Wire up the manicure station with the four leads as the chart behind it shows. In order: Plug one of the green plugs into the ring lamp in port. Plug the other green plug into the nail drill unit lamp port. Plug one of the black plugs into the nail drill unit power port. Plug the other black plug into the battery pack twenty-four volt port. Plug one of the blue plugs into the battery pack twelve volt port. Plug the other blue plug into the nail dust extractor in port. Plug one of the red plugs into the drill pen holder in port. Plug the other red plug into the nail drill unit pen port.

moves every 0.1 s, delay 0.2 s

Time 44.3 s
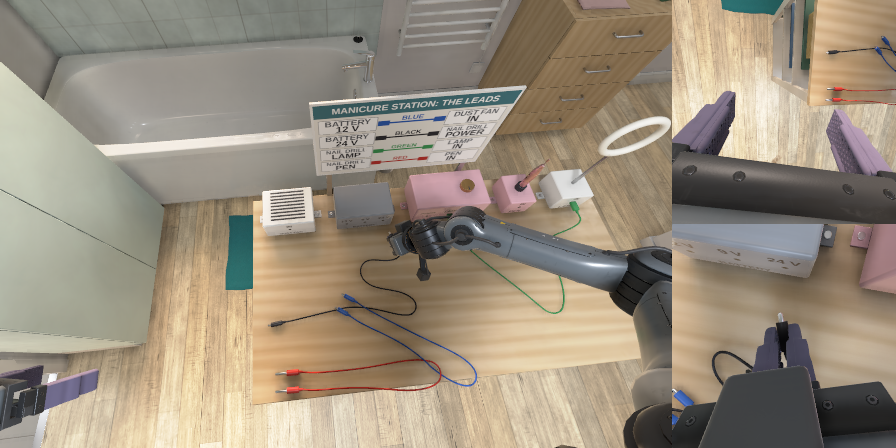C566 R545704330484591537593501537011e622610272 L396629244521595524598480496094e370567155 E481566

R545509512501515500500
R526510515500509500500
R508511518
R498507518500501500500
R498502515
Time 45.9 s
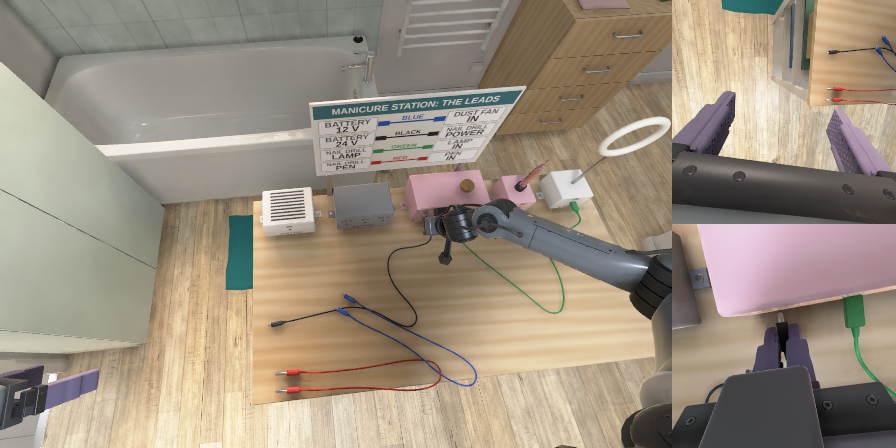C566 R567710344495591540599500511011e622610272 L396629244521595524598480496094e370567155 E481566

R499497512
R499495515
R499494518
R499494518
R499494513
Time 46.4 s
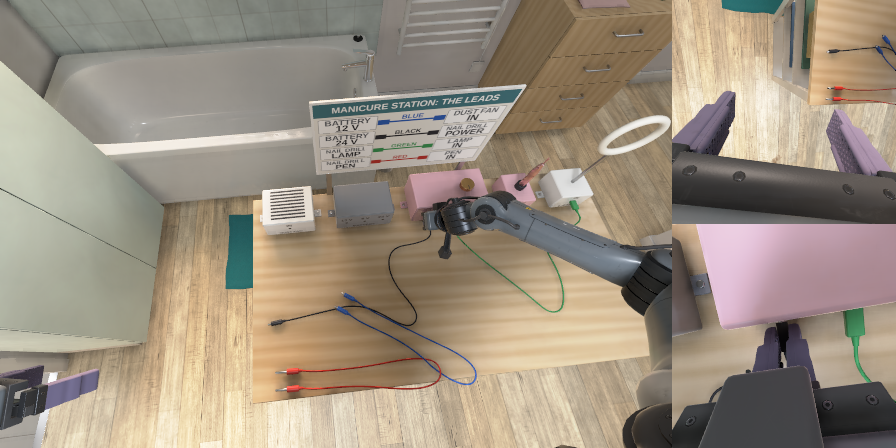C566 R566710347496592538599500511011e620610275 L396629243521595524598480496094e370567155 E481566

R500496508
R500498503
R500499500
R500500498
R500500497
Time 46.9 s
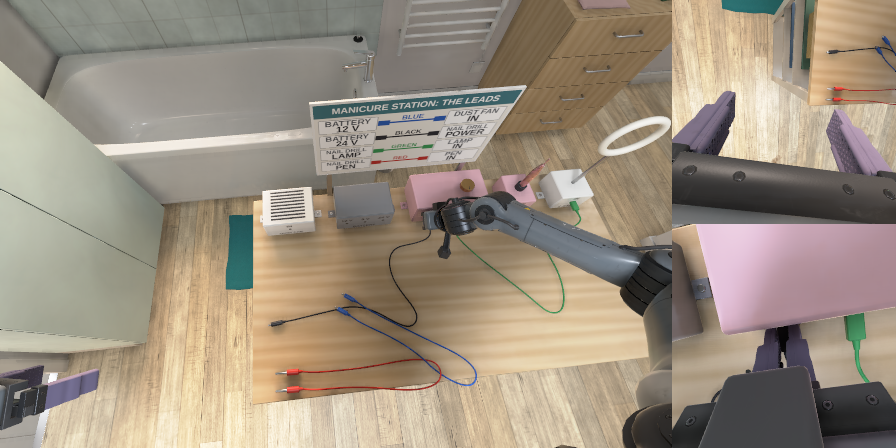C566 R567710347496592540599500511011e621610273 L396629244521595524598480496094e370567155 E481566

hold
hold
R500500497499500500523
hold
hold
hold
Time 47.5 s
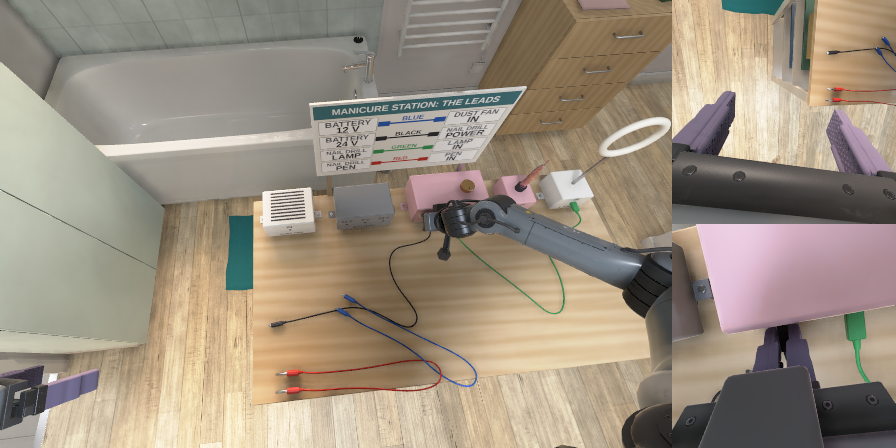C566 R566710346495591540599500510011e621610273 L396629244521595524598480496094e370567155 E481566

hold
hold
hold
hold
R500494497
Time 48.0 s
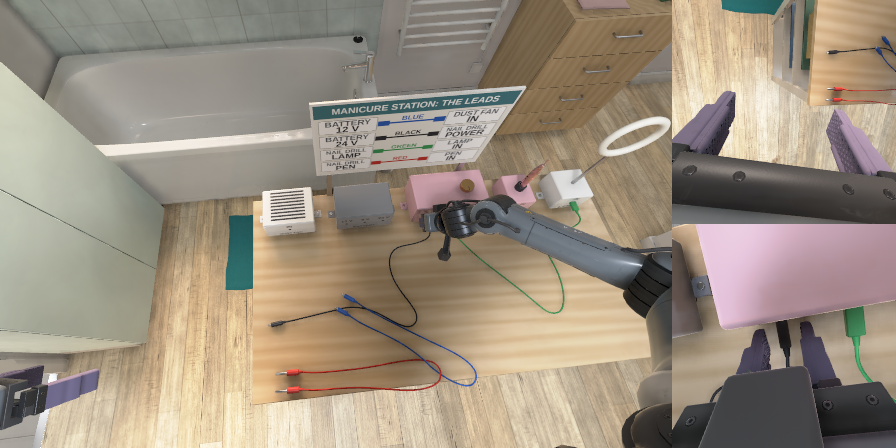C566 R567710346495592540599500510034e621610273 L396629244521595524598480496094e370567155 E481566

R501483491
R497478485500497500500
R488479479500493500500
R473486475500487500500e505492500
R458494471500481500500e498500503
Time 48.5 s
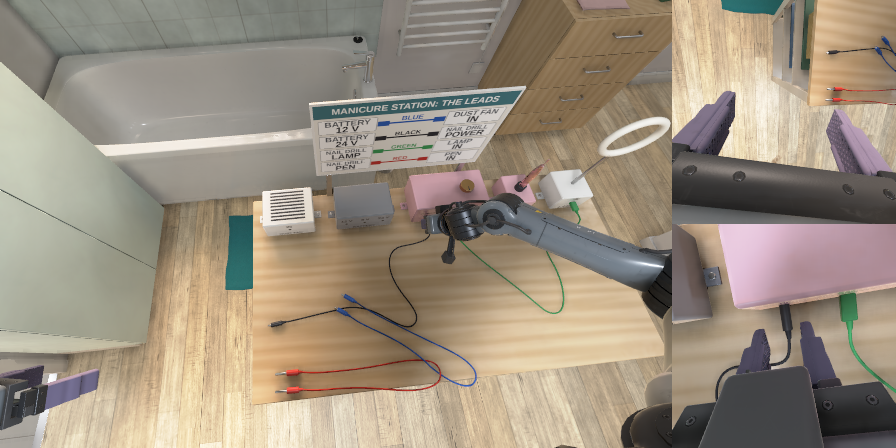C566 R564702339493591540599500515034e626605271 L396629244521595524598480496094e370567155 E481566

R449499470500477500500
R447500468500475500500
R447500468500476500500
R448500468500476500500
R447500467500475500500
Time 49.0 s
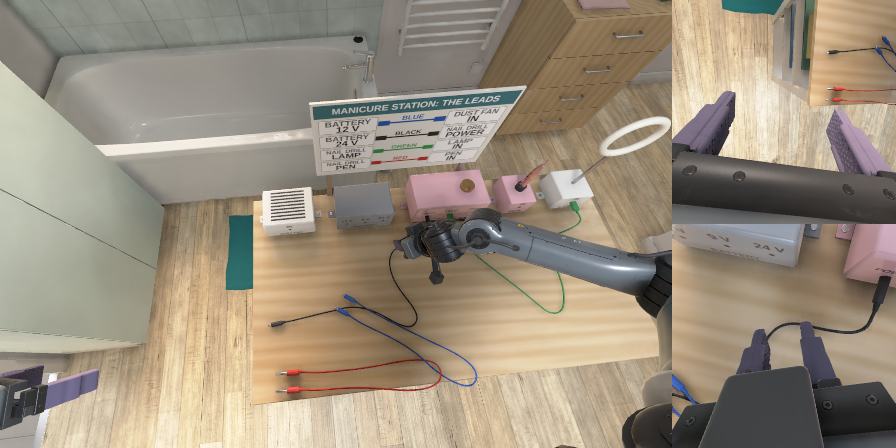C566 R535700321476591533581500558034e621610273 L396629244521595524598480496094e370567155 E481566

R448500467500476500500e477514510
R448500467500476500500
R449500468500476500500
R449500467499476500500
R449500467499476500500
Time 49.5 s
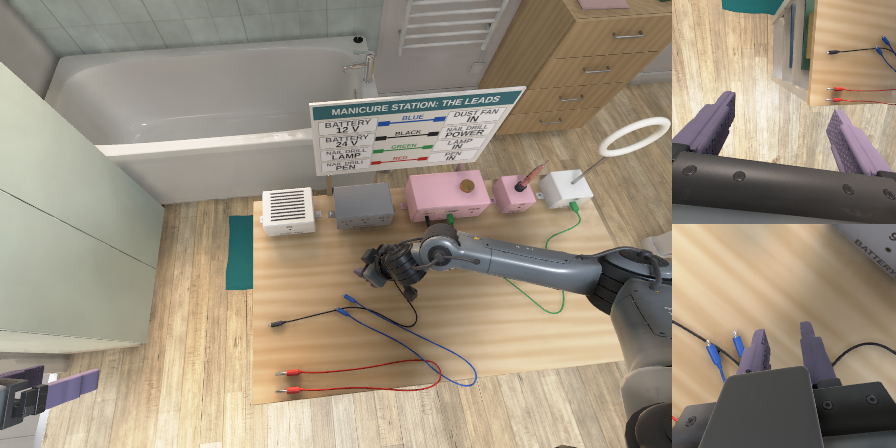C566 R509700304465591521550499587034e608619278 L396629244520595524598480496094e370567155 E481566

R449500467500476500500e459513513
R449500467500475500500e456510513
R449499467500475500500e452509510
R450499466500476500500e450508508
R455502469500479500500e452506505
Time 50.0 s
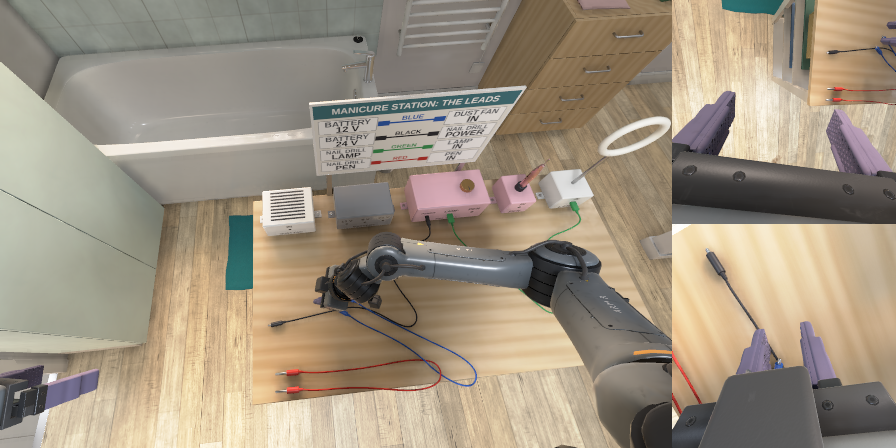C566 R481700286460591503505500600034e584626284 L396629244520595524598480496094e370567155 E481566

R464504476500483500500
R474508484500489500500
R484515492499495500500
R491514497
R497507499500500500500
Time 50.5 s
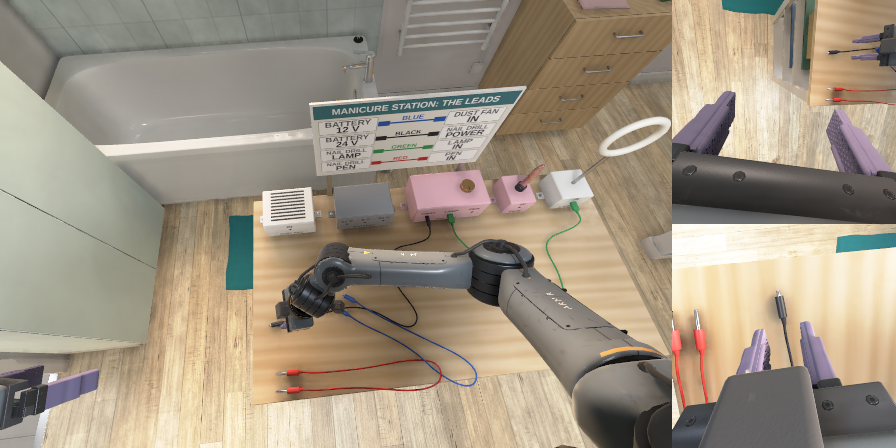C566 R463704274461592491478500598034e565628284 L396629244520595524598480496094e370567155 E481566

hold
hold
hold
hold
R496509499
R492519498
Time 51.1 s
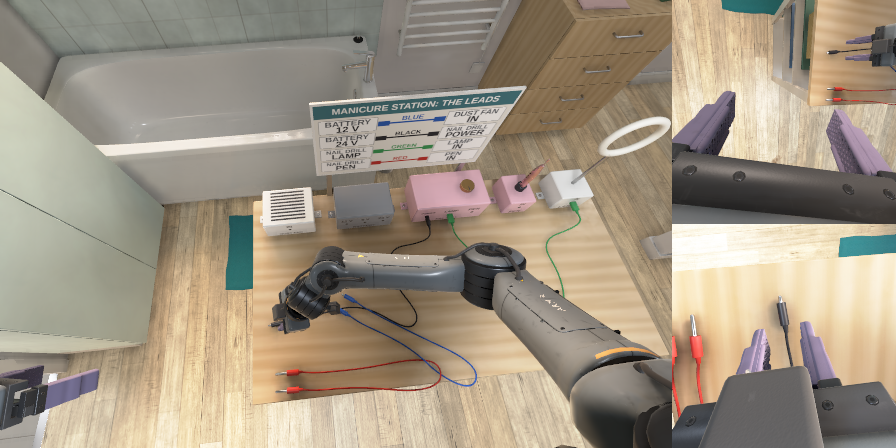C566 R462706274461591491478500598034e564629283 L396629244521595524598480496094e370567155 E481566

R490521497
R492517498
R494514499
R495511498
R496509499
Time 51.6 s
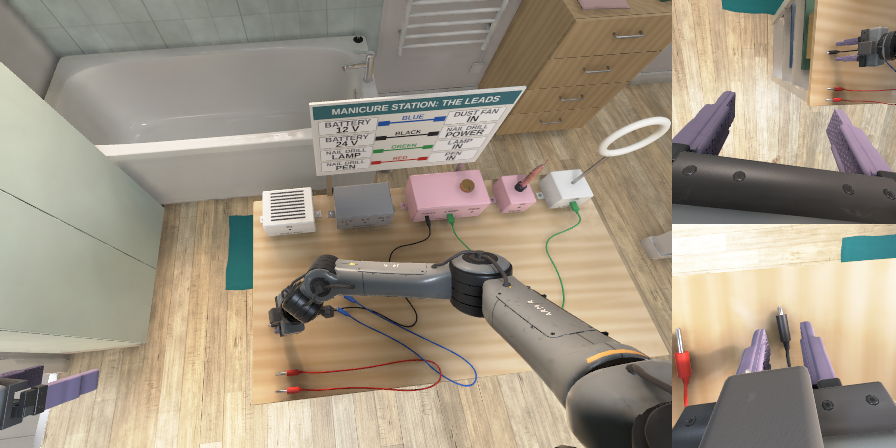C566 R458716273461592491478500598034e559631280 L396629244521595524598480496094e370567155 E481566

R498507500
R500504500
hold
hold
R500501500500499500466
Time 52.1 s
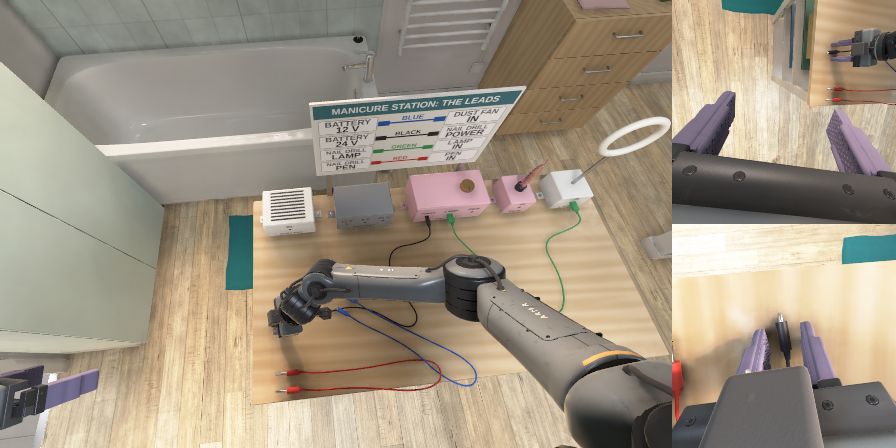C566 R457718273461592491478500598034e557632279 L396629244521595524598480496094e370567155 E481566

hold
hold
hold
hold
hold
hold
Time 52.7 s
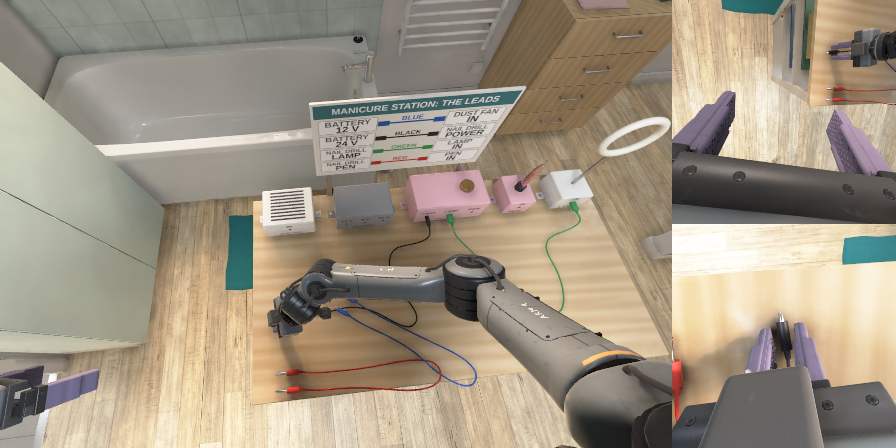C566 R457718273461592491477500597012e557632279 L396629244521595524598480496094e370567155 E481566

hold
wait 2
R500486503
R500469506500501500500
R500461512500503500500e506489514
R501463518500506500500
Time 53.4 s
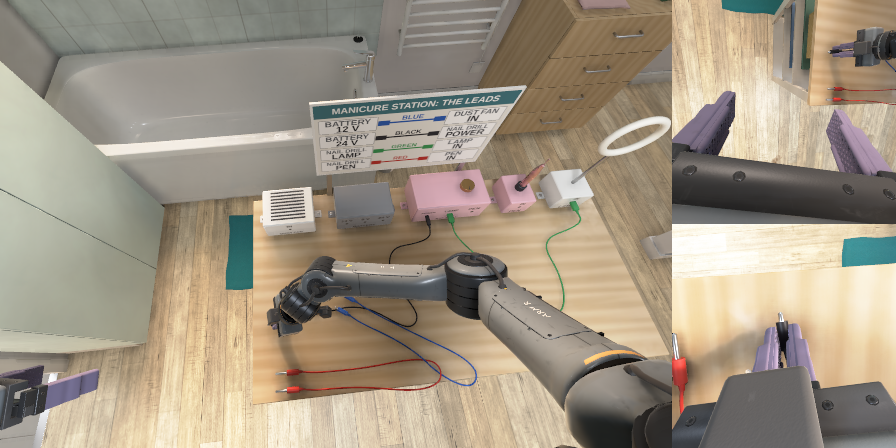C566 R457712274461591491478500597011e558630281 L396629244521595524598480496094e370567155 E481566

R502474533500513500500
R502486545500520500500
R503495551500524500500
R505498551500525500500
R509500548500525500500
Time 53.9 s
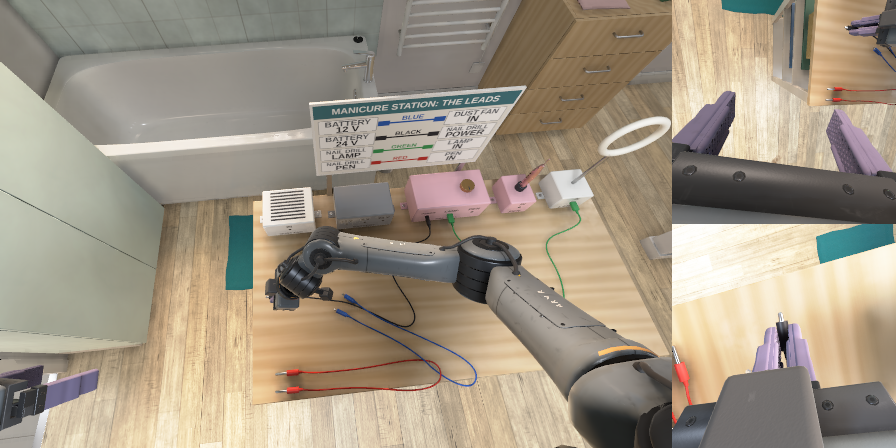C566 R458700293460591503506500600011e561626286 L396629244521595524598480496094e370567155 E481566

R513501545500525500500
R521502540501525500500
R529502535501525500500e518500499
R539503528500525500500
R547504523500525500500
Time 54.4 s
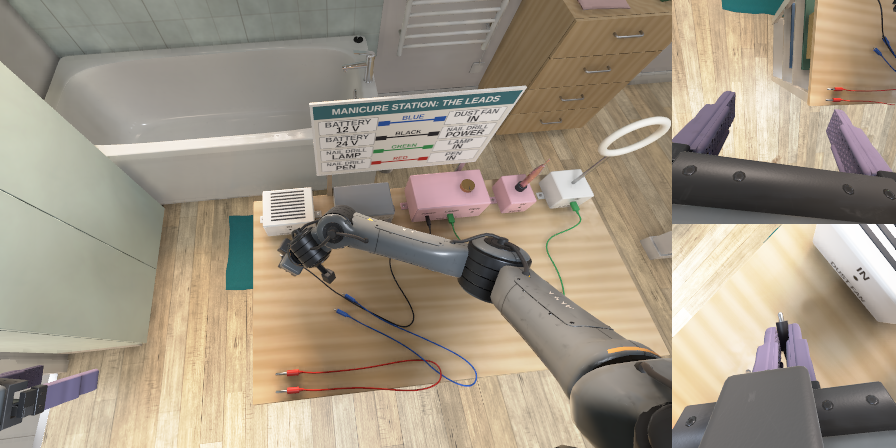C566 R468701317466592521552500586011e567627286 L396629244521595524598480496094e370567155 E481566

R556506515500524500500
R561505511500524500500
R564505508500524500500e545499487
R564506508501523500500e543495487
R564506508500523500500e540494485
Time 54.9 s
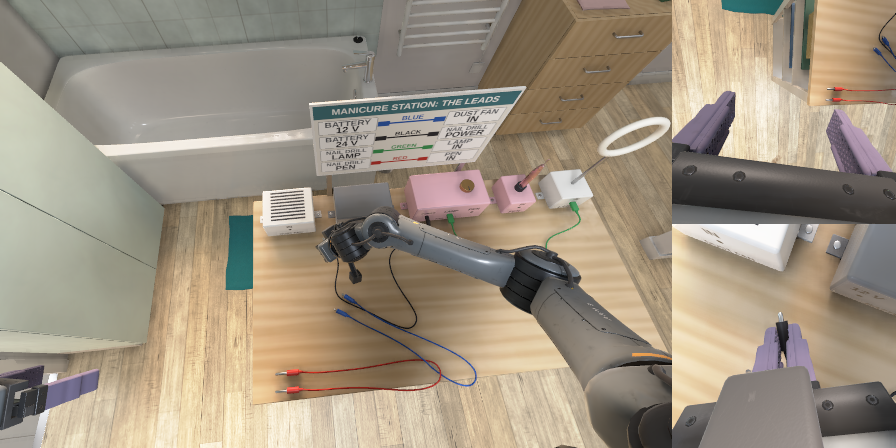C566 R499703325478592534585500553011e589628279 L396629244521595524598480496094e370567155 E481566

R563506507500523500500
R558506508500521499500
R550508510500518499500
R529511515500511500500
R510512519500504500500
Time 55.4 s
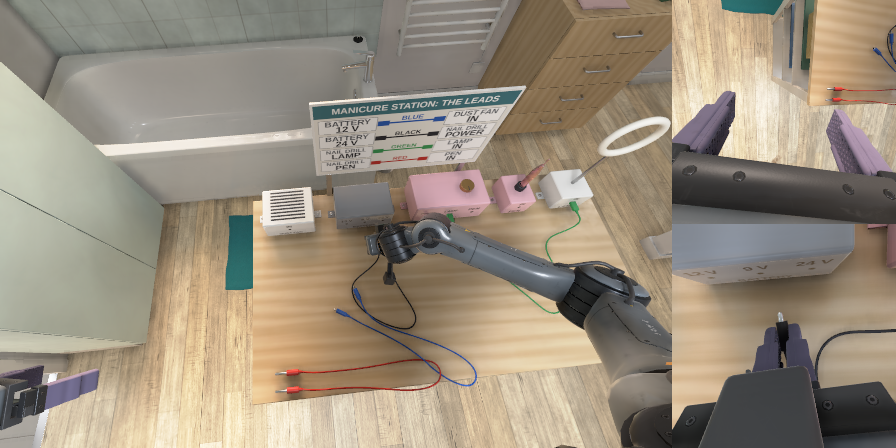C566 R533707331495592540599500513011e607625271 L396629244521595524598480496094e370567155 E481566

R499507519
R498503515
R500500509
hold
hold
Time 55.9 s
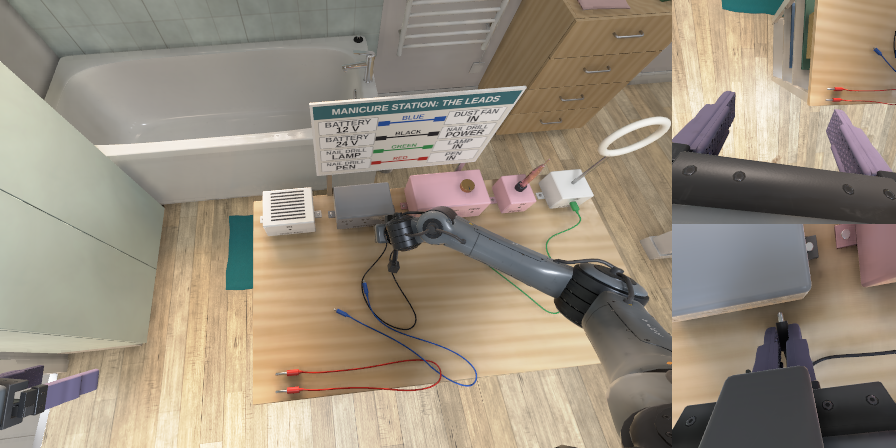C566 R534710339496592540599500511011e604625273 L396629244521595524598480496094e370567155 E481566

hold
hold
R499501503
R499501507
R498499510e496498506
R499498511e495497507
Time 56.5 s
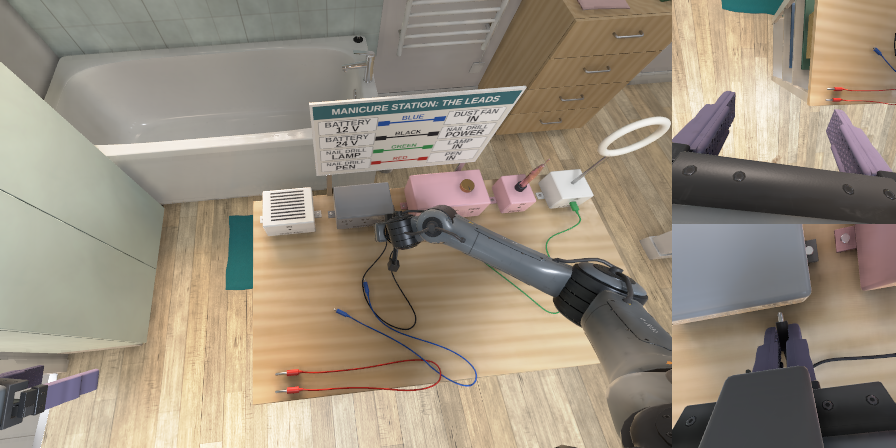C566 R533710339496592540599500511011e603625274 L396629244521595524598480496094e370567155 E481566

R499497514
R499495517
R499495517
R500495512
R500497508
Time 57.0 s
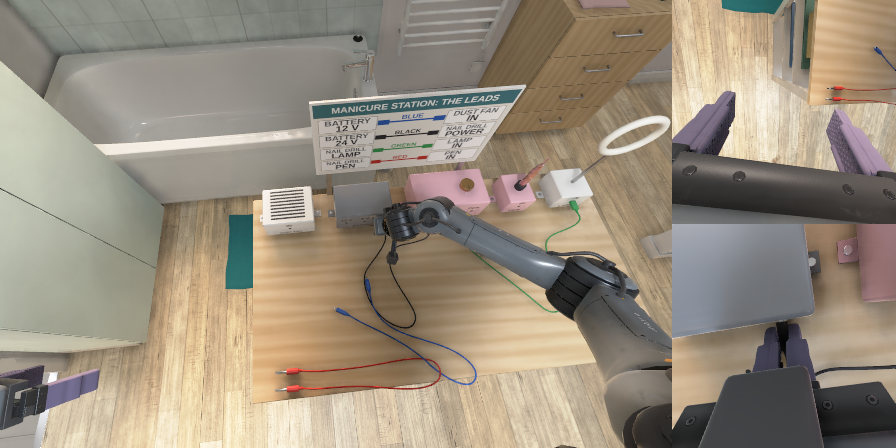C566 R533710343496593538599500512011e600625277 L396629243521595524598480496094e370567155 E481566

R500499503
R500500500
R500501498
hold
hold
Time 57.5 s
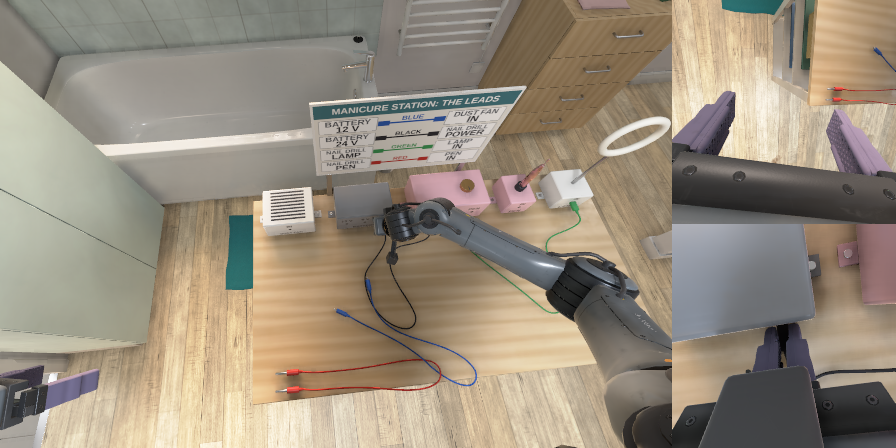C566 R533710343496592540599500511011e601625275 L396629244521595524598480496094e370567155 E481566

R500501498500500500523
hold
hold
hold
R500500500
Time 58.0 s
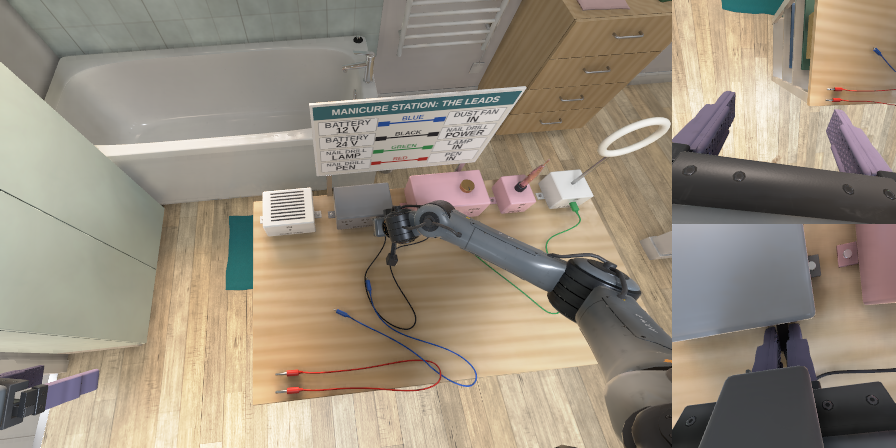C566 R533711342496591540599500511033e602625275 L396629244521595524598480496094e370567155 E481566

hold
R500498499
R501489494
R501481489
R500479482
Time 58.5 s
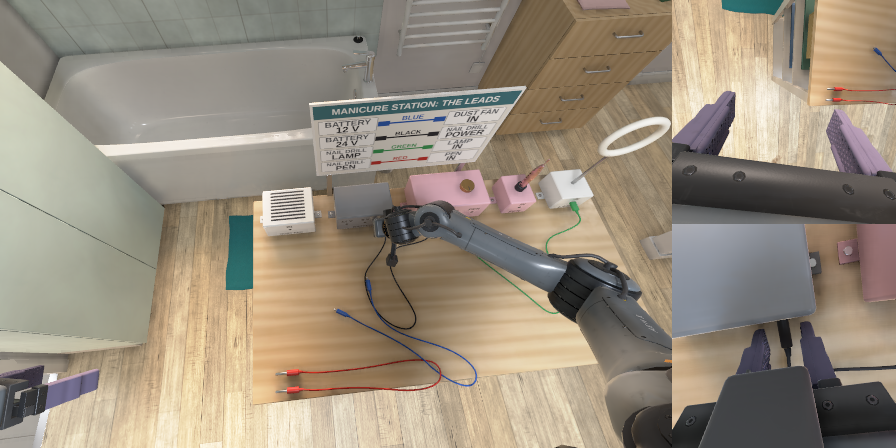C566 R533707340496591540599500511034e603625275 L396629244521595524598480496094e370567155 E481566

R497481475
R493489464500499500500e510500491
R489495455500498500500e509502489
R487499449500498500500e507505486
R487501447500498500500e506506486
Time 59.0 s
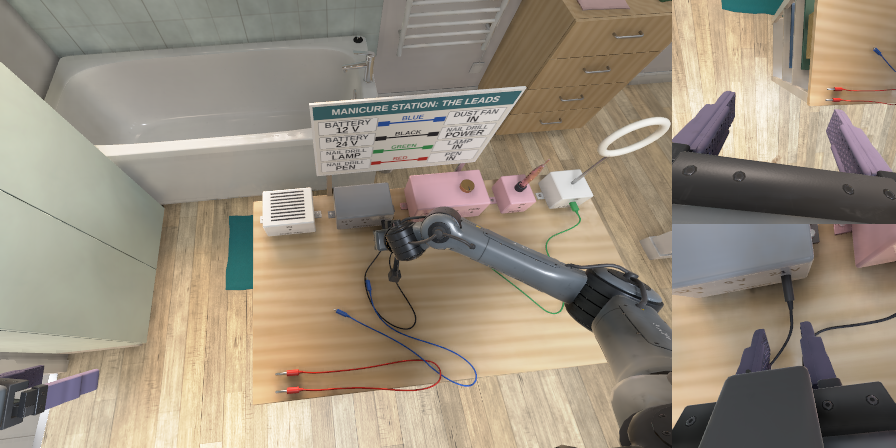C566 R530700321495591541599500513034e608625270 L396629244521595524598480496094e370567155 E481566

R487500447500498500500e505505488
R487500449500497500500e503503491
R488503458e501500497
R490507469500499500500
R493512485500499500500
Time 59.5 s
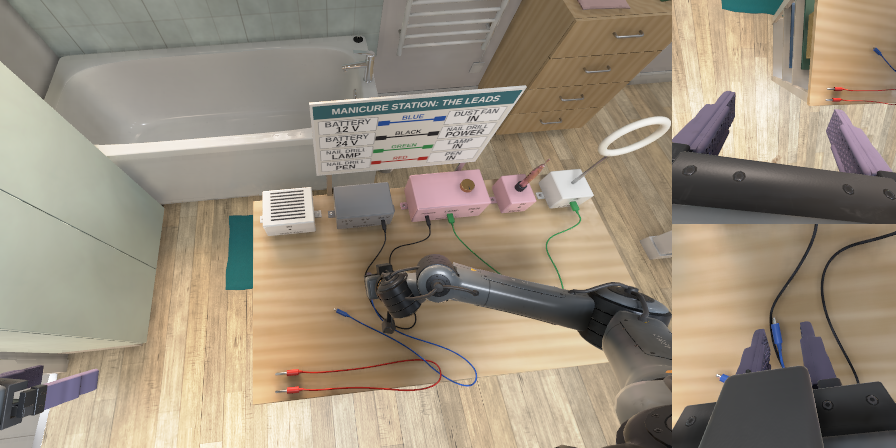C566 R524701297493591540599500517034e611627265 L396629244521595524598480496094e370567155 E481566

R497515499
R499510504
hold
R500501499
hold
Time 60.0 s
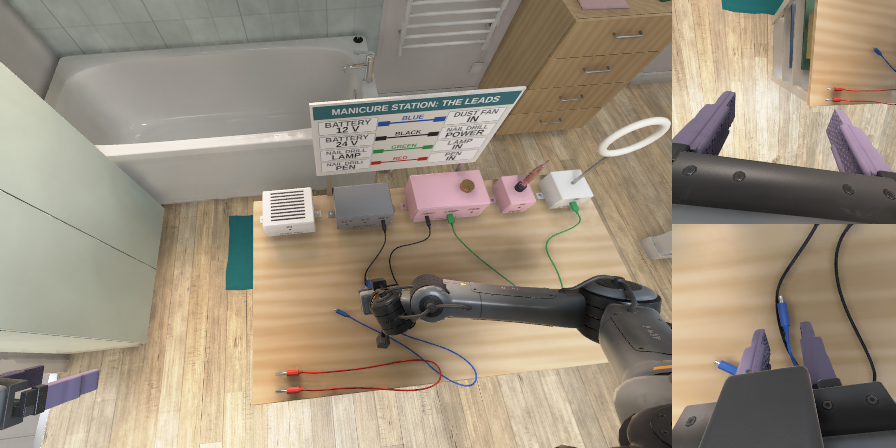C566 R522706294493591540598500517034e609626268 L396629244521595524598480496094e370567155 E481566

hold
hold
R500505503500500500484
R499511506
R499513508
R499512507
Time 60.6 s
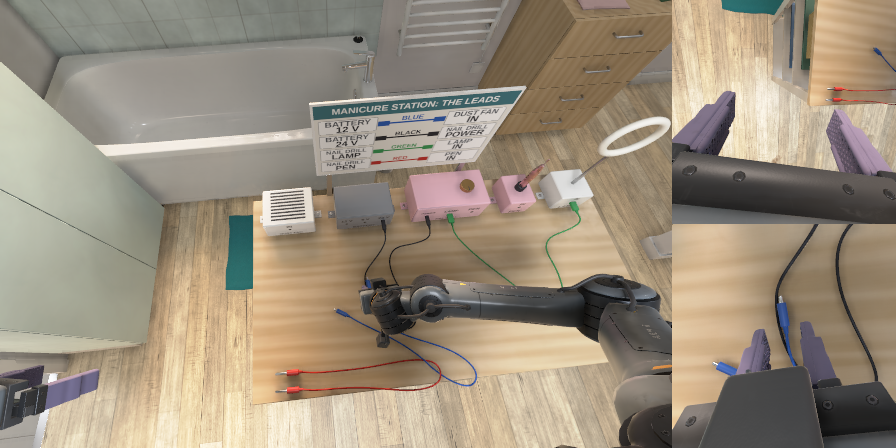C566 R522708295493591540598500517034e608625269 L396629244521595524598480496094e370567155 E481566

R500511506
R500511505
R499509505
R499508504
R500507503
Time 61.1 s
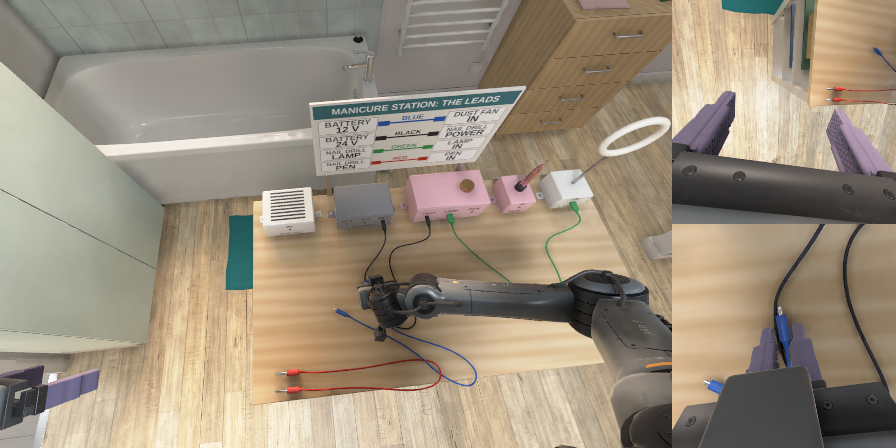C566 R521715299493591540598500517018e606626270 L396629244521595524598480496094e370567155 E481566

R500507503
R503504503e500497504
R506501502
R508500501
R508501501
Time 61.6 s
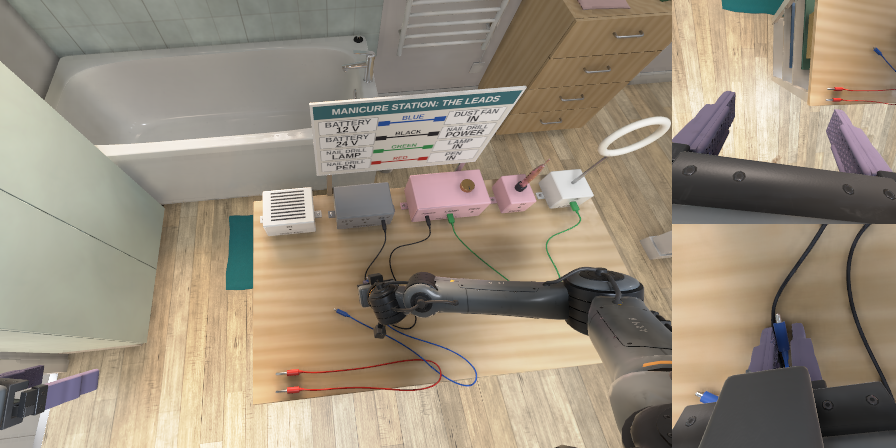C566 R522717300493591540598500517018e606625272 L396629244521595524598480496094e370567155 E481566

R505504501
R502505501
R499504500
hold
hold
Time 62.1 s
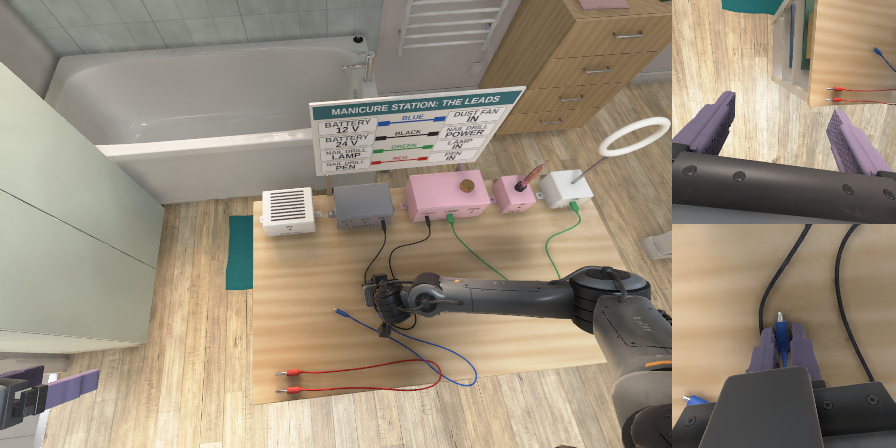C566 R525719300493591540598500517018e607625272 L396629244521595524598480496094e370567155 E481566

R500501500500500500482
hold
hold
hold
hold
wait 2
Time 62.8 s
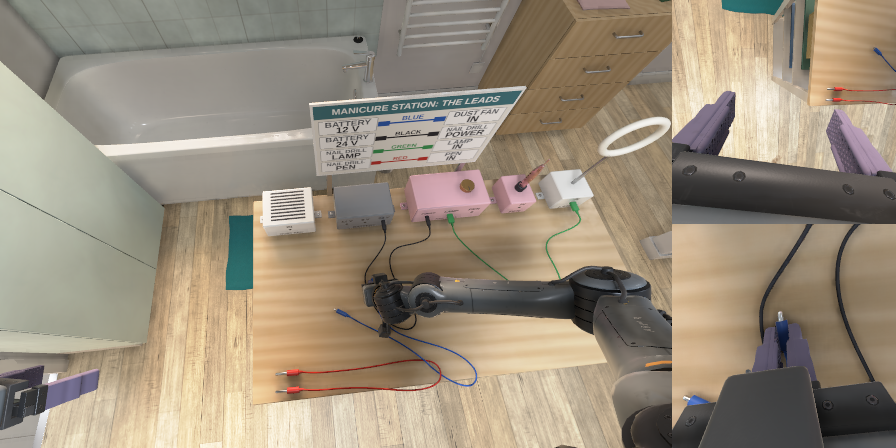C566 R524719300493591540598500517011e607625272 L396629244521595524598480496094e370567155 E481566

hold
R499486502
R496471506
R491466515500501500500
R484470523500502500500e486511499
R475484537500503500500e470515506
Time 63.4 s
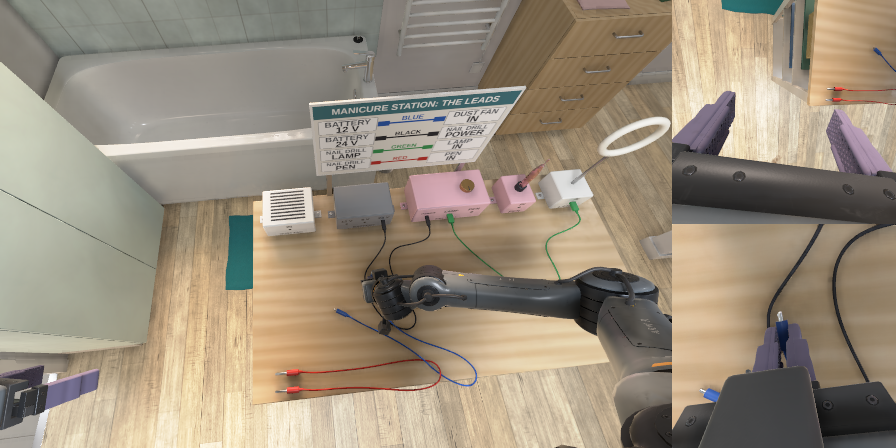C566 R522707305493591540599500517011e608625270 L396629244521595524598480496094e370567155 E481566

R470498547500504499500e459514512
R470506546500503500500
R475508541500503500500
R486510533
R493511525
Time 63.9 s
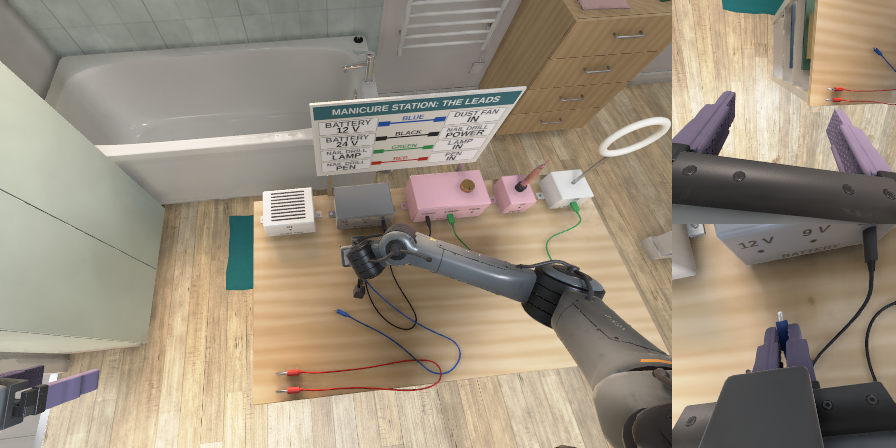C566 R507708327496591540599500511011e589631276 L396629244520595524598480496094e370567155 E481566

R498508519
R499502515
R499500508
hold
hold
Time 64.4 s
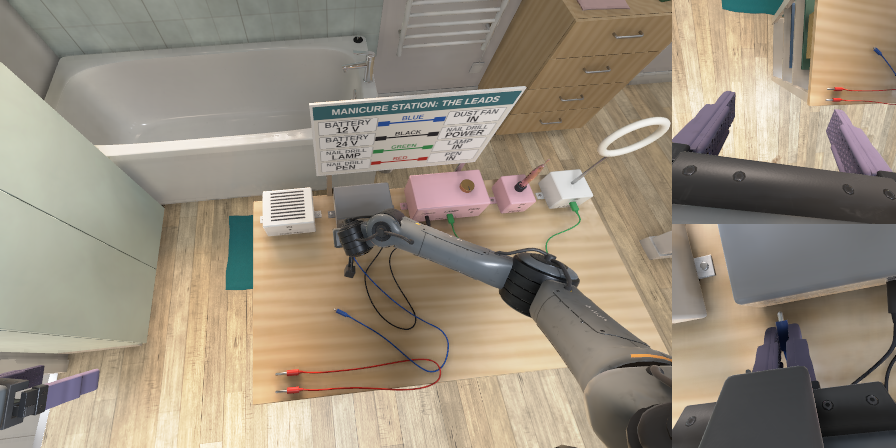C566 R506710335496591541599500511011e583630280 L396629244521595524598480496094e370567155 E481566

hold
hold
R499500503
R499500507
R499499509
R500499510
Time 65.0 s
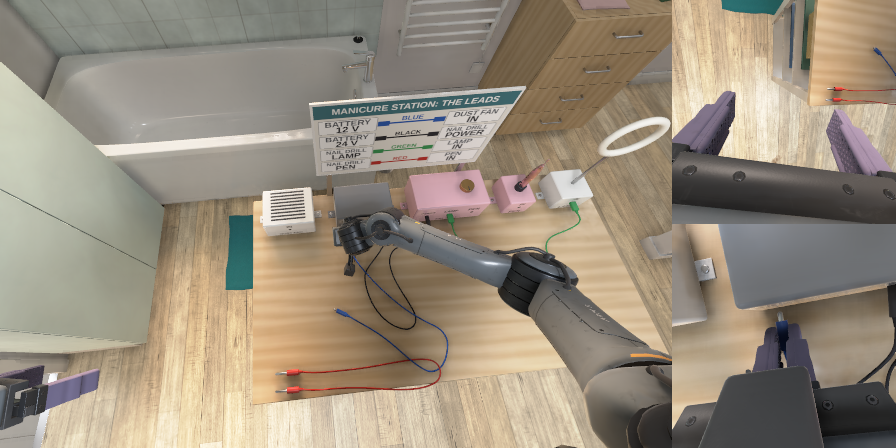C566 R506710337496591541599500511011e582629280 L396629244521595524598480496094e370567155 E481566

R500497513e497495508
R500495517
R500495516
hold
R500497507
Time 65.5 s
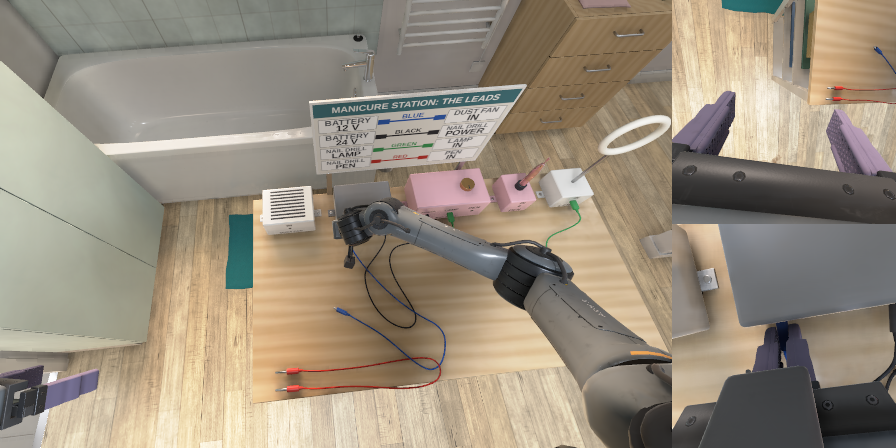C566 R506710340496592538599500512011e580628283 L396629243521595524598480496094e370567155 E481566

R500499503
R500500500
R500500499
R500500498
hold
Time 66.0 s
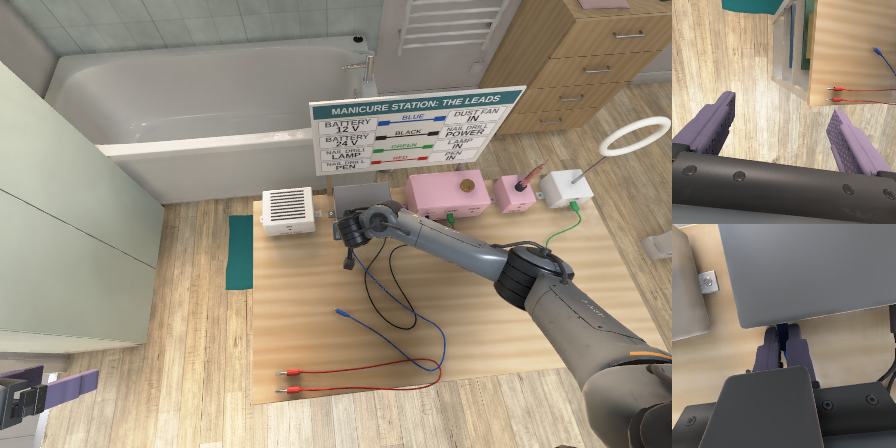C566 R506710340496591540599500511011e581628282 L396629244521595524598480496094e370567155 E481566

hold
R500500498500500500523
hold
hold
hold
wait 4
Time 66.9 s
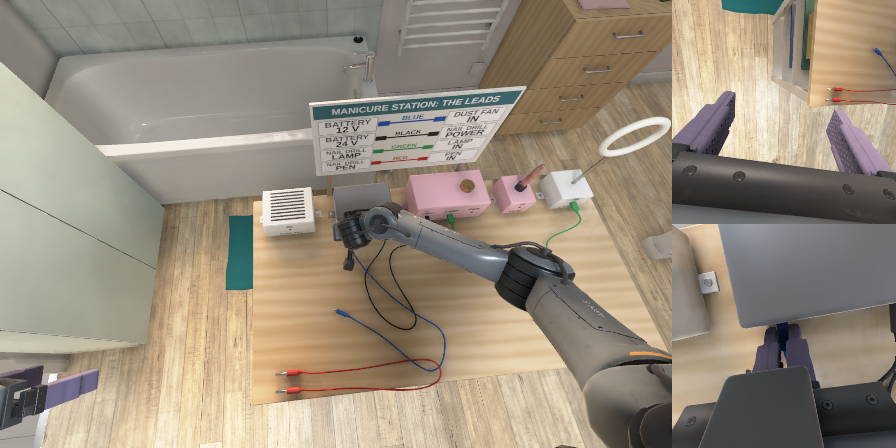C566 R506710339496591541599500511029e581628282 L396629244521595524598480496094e370567155 E481566

hold
hold
R500495497
R501484491
R502478483500497500500
R502479476500493500500
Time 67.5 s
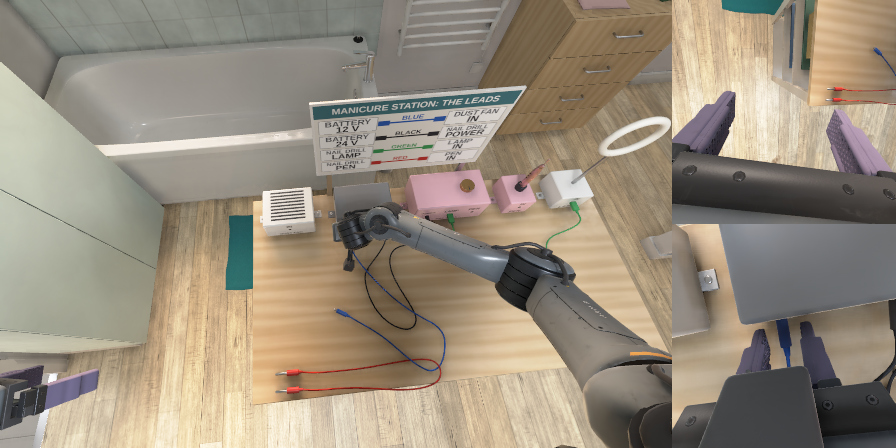C566 R506708338496591541599500511034e583629281 L396629244521595524598480496094e370567155 E481566

R502485467500487500500
R502494459500480499500e527493495
R502499454499476499500e529489498
R502500452499475500500
R502501452499474500500
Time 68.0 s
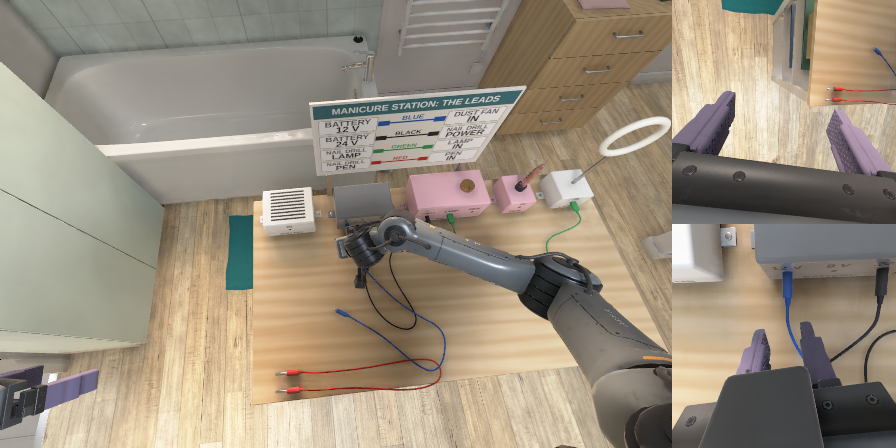C566 R507700320486591539594499535034e595627277 L396629244521595524598480496094e370567155 E481566

R502501451499474500500
R502500452500474500500
R502500452500474500500
R502502454499476500500e513491498
R501504459499479500500e509494499
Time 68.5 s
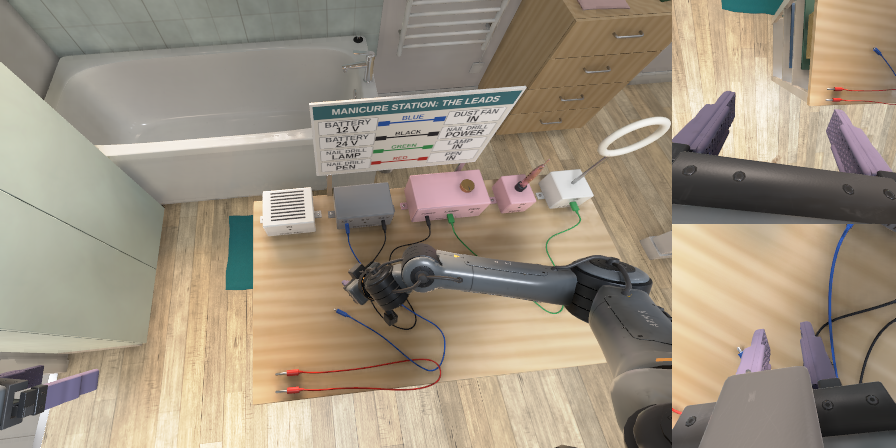C566 R508700294470592527566499575034e608621274 L396629244521595524598480496094e370567155 E481566

R498509472500484500500
R495515487500491500500
R494514497
hold
R500502500
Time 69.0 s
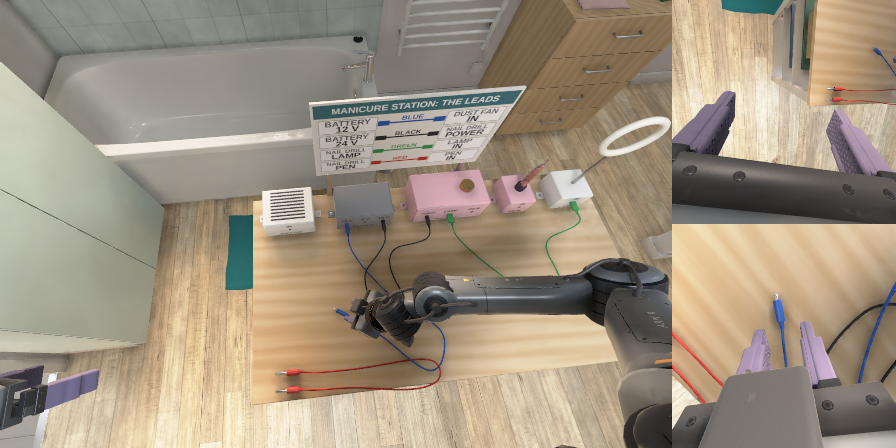C566 R507705279464592517541499591034e609621274 L396629244521595524598480496094e370567155 E481566

hold
hold
hold
R496509502
R491518503
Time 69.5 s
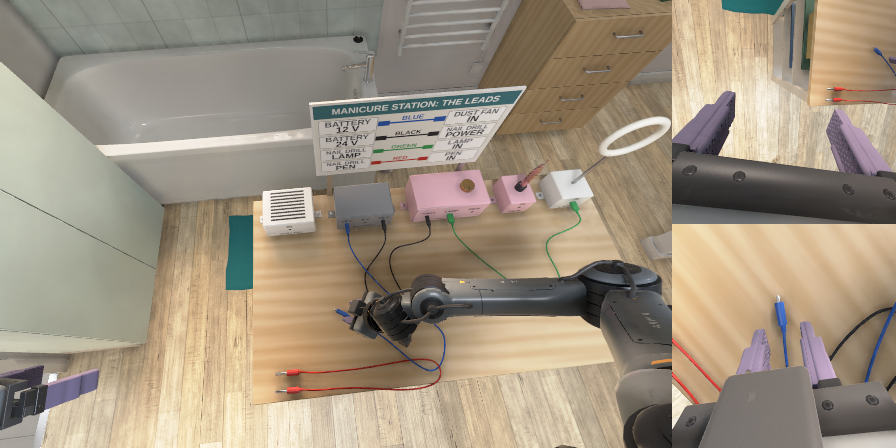C566 R507706279464592517541500591034e609622273 L396629244521595524598480496094e370567155 E481566

R490520502
R492518502
R494514502
R495511501
R497509501
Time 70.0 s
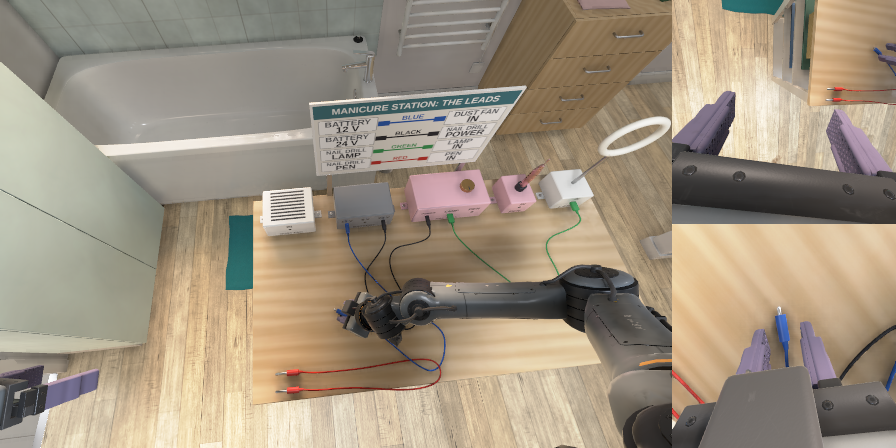C566 R502715280464592517541500591034e603626273 L396629244521595524598480496094e370567155 E481566

R498508501
hold
hold
R500501500500500500466
hold
hold
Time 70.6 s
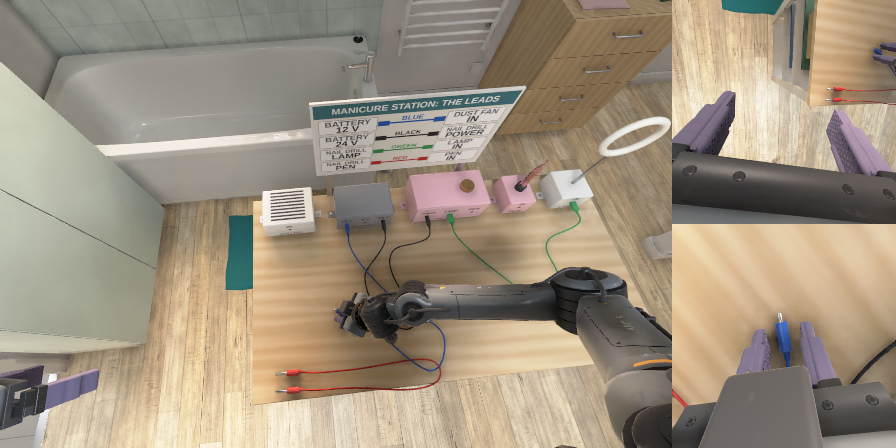C566 R501718280464592517541500591034e601628272 L396629244521595524598480496094e370567155 E481566

hold
hold
hold
hold
hold
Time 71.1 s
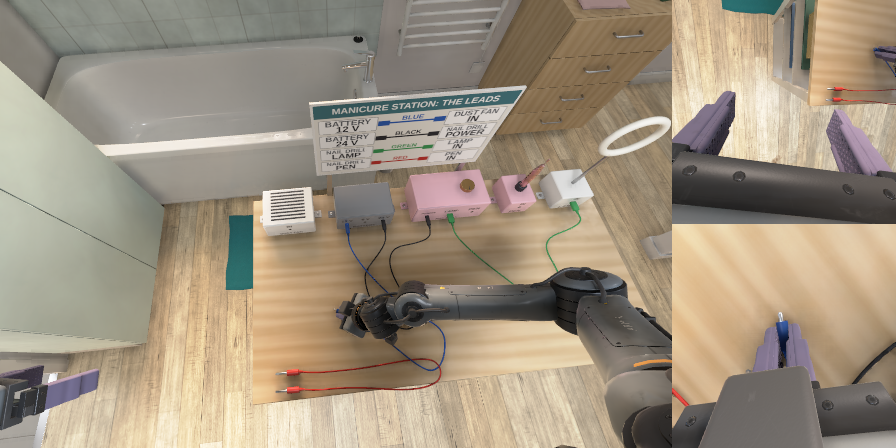C566 R501718280464592517541500591011e601628272 L396629244521595524598480496094e370567155 E481566

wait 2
R498486503
R496472505500501500500e502492508
R492465510500504500500
R486466516500508500500
R477479524500516500500
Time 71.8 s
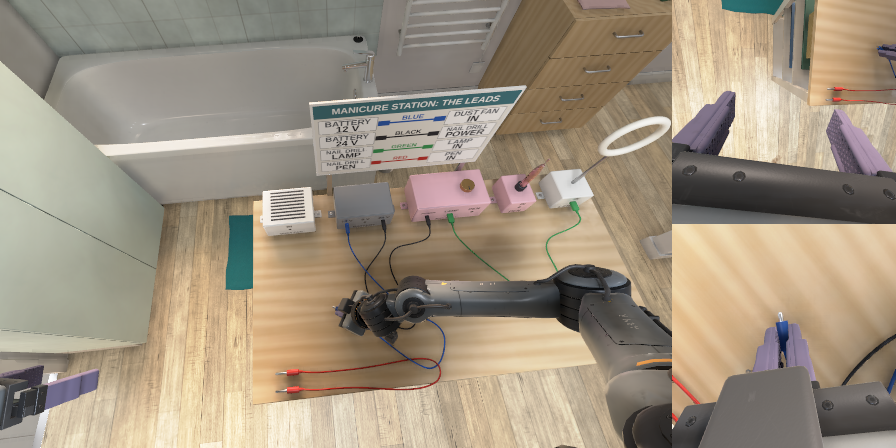C566 R500709283464592518544500590011e602626275 L396629244521595524598480496094e370567155 E481566

R470492533500523500500
R467500536500526500500e456518501
R468502536500527500500e454515500
R469503536500527500500
R470503535500526500500
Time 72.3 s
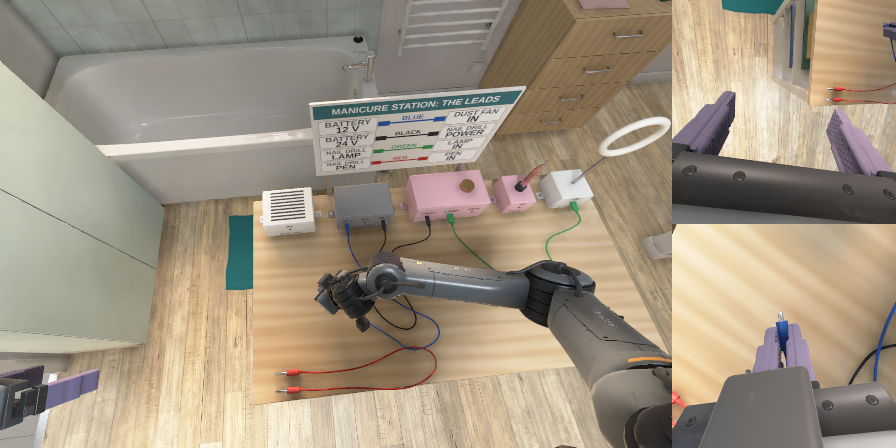C566 R486703298473592529573500568011e583633276 L396629244520595524598480496094e370567155 E481566

R470504535501526500500
R471504535501526500500
R473505534501524500500
R477507532500520500500
R486509527501511500500
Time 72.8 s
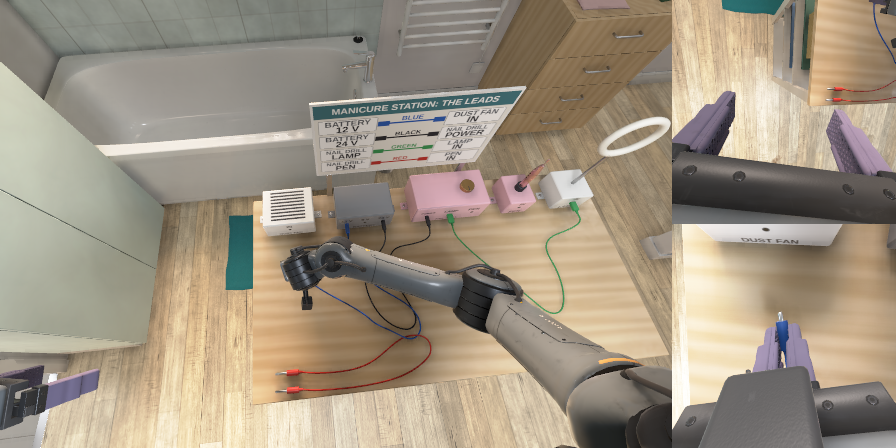C566 R470706317490592538597500525011e555635274 L396629244520595524598480496094e370567155 E481566

R495510522
R500507519
R499502515500500500500
R498500509e495494505
hold
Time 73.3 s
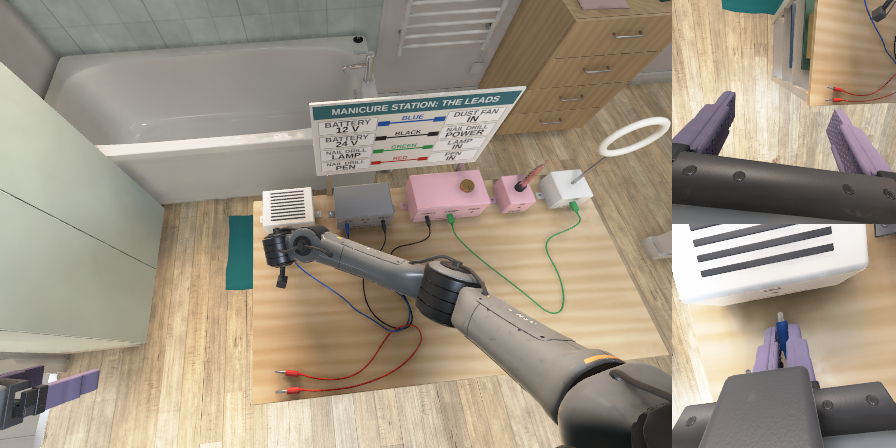C566 R464710330496592540599500511011e544630277 L396629244521595524598480496094e370567155 E481566

hold
hold
hold
hold
hold
R500500503
